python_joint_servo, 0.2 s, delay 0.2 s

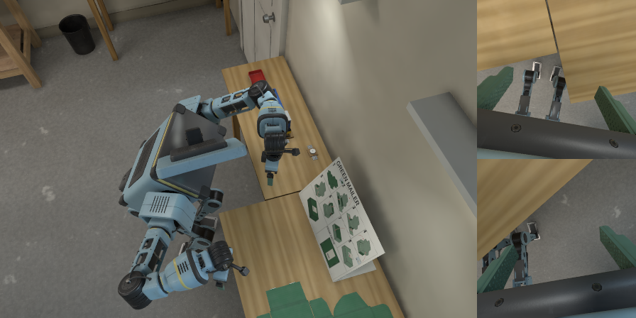R joints 48 108 13 121 119 -102 34, 349 -421 200, 0 0 -100, 0 -100 0, 110. L joints 156 10 -84 82 119 -104 77, 459 -4 271, 0 0 -100, 0 -100 0, 110. Torso joints 281. Base. Camera 535 -773 1645, -14 50 -86, 98 20 -4
right.servo_j([0.836, 1.878, 0.227, 2.114, 2.077, -1.787, 0.599])
right.gripper.move(0.110)
left.servo_j([2.720, 0.166, -1.472, 1.424, 2.085, -1.814, 1.350])
left.gripper.move(0.110)
torso.move(0.281)
base.move(0.000, 0.000, 0.000)

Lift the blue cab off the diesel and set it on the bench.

right.servo_j([0.838, 1.876, 0.226, 2.114, 2.076, -1.789, 0.599])
left.servo_j([2.651, 0.340, -1.408, 1.594, 2.039, -1.861, 1.033])
left.gripper.move(0.082)
